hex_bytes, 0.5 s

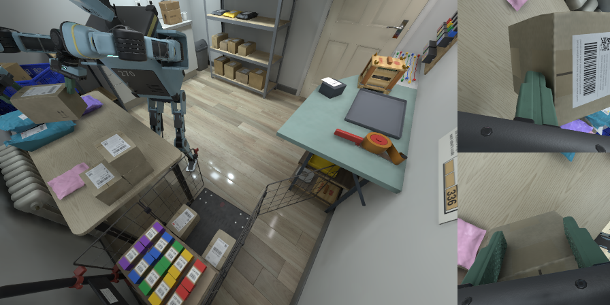R -955 394 655, -8 98 19, -15 -20 97, 66. L -740 382 697, -41 86 -29, -91 -40 12, 0. Base. Camera 1490, -1 77 64, 100 2 0

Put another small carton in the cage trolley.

800800800800800800672800800800800800800FF387189686A
